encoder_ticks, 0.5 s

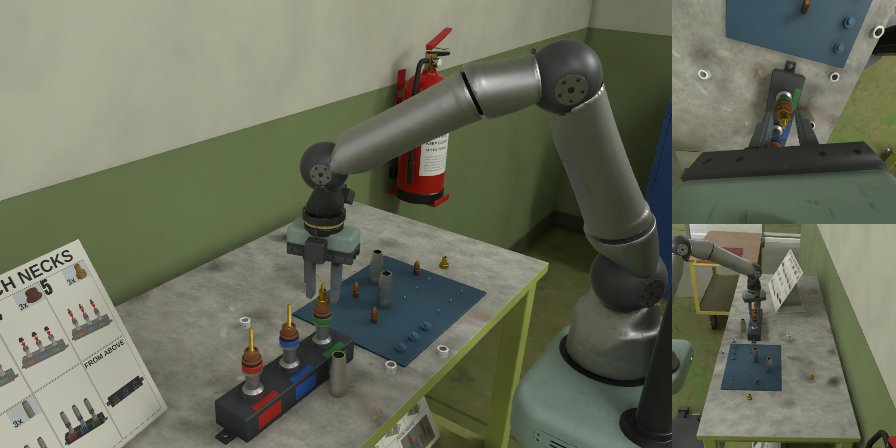R joints -56 24 -23 100 10 59 101, 439 308 970, 0 0 -100, -95 -32 0, 31. Torso joints 462. Base. Camera -137 1036 1525, 55 -72 -42, -79 -61 2
1411,2317,1783,3181,2165,2720,3192,31,462,0,0,2048

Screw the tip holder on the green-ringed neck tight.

1535,2305,1939,3181,2097,2711,2518,31,462,0,0,2048
